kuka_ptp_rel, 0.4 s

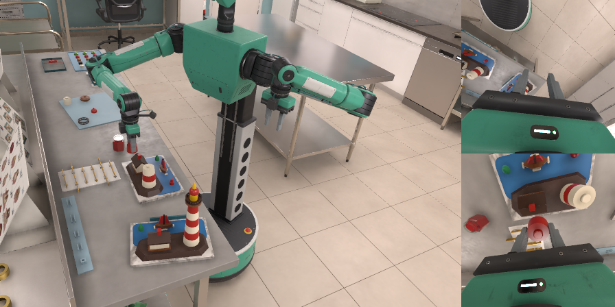R joints 70 28 -82 104 -108 92 -82, 535 -67 168, 0 0 -100, 41 91 0, 43. L joints 106 100 -78 135 -71 111 -143, 306 451 410, 0 -2 -100, 1 100 -2, 40. Torso joints 810. Base. Camera 1384 1017 1085, -68 -47 -56, -61 78 10

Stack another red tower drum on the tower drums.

R: PTP_REL {A1 2.41, A2 -11.77, A3 -1.39, A4 -8.37, A5 0.81, A6 0.26, A7 -7.34}
R: GRIP(32.6)
L: PTP_REL {A1 0.03, A2 -0.08, A3 0.06, A4 0.10, A5 0.09, A6 0.04, A7 0.19}
